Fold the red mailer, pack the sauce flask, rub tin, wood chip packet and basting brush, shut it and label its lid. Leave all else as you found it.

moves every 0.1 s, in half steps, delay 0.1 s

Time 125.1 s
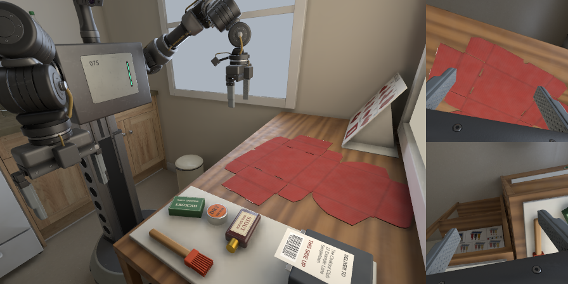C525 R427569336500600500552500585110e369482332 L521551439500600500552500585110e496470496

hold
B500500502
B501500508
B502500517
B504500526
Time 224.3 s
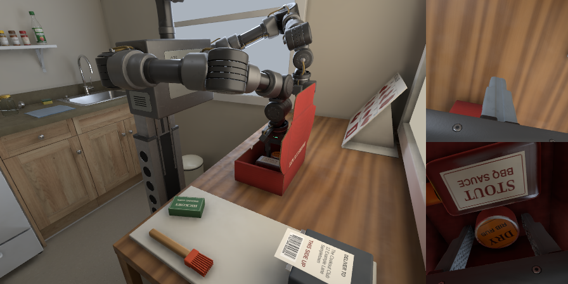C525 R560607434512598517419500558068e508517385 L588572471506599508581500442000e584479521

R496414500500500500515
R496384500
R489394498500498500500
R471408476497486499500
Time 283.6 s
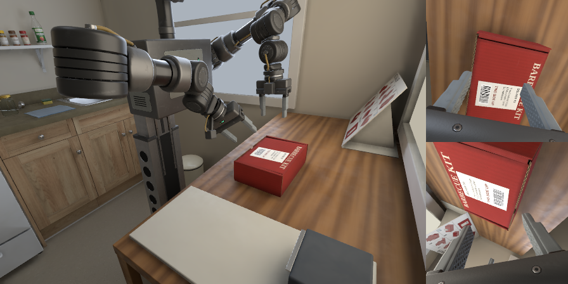C525 R524570412564571531423554534070e452505337 L554563439506600495579492439070e572471495

R500496493
L501500497
hold
hold
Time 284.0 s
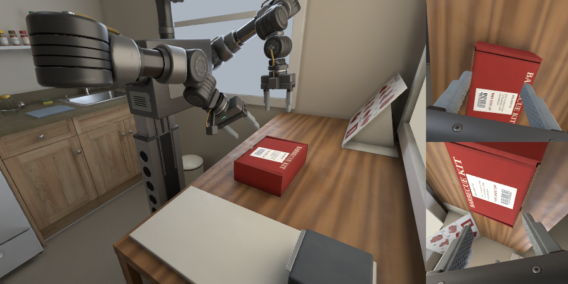C525 R525567408562572532422552534070e448502336 L558561442506600495579493439070e573469500

hold
R499500503 L498500501
R499502503
R499502503
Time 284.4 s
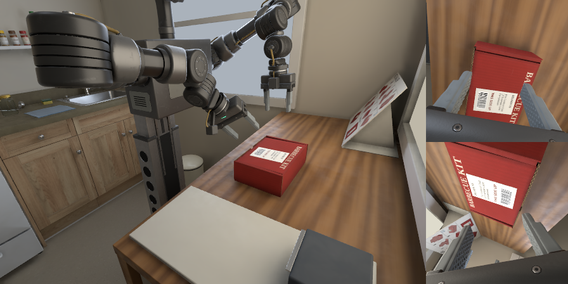C525 R525567409562572532422552534070e448502336 L558561443506600495579493439070e573469500

hold
hold
hold
hold
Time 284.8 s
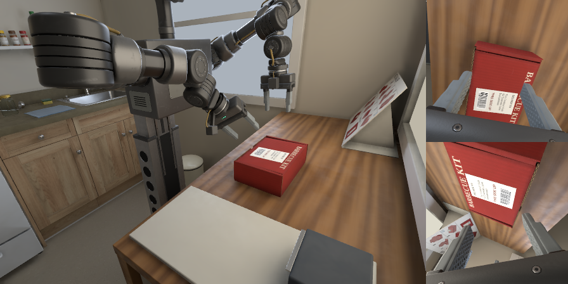C525 R525567409562572532422552534070e449503336 L558561443506600495579493439070e573469500

hold
hold
hold
hold
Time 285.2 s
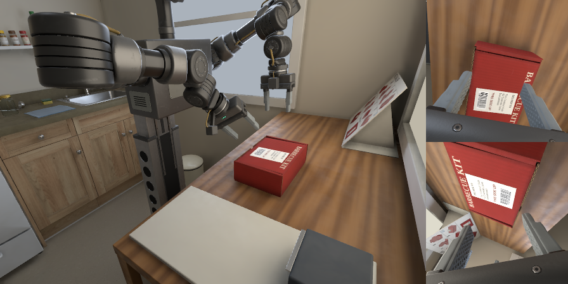C525 R525567409562572532422552534070e449503336 L558561442506600495579493439070e573469500

done
